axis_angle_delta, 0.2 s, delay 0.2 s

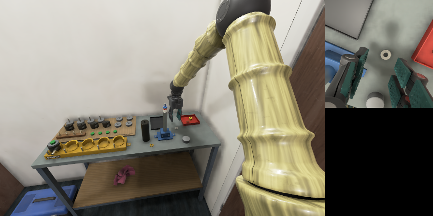R 771 -426 105, 0 0 -100, -14 -99 -1, 44. Head -25 31. Camera 132 -38 618, 78 -36 -51, -42 -91 0

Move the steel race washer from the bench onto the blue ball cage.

position: -0.2 -1.6 -5.7; rotation: -0.50 -0.86 -0.01 0.3
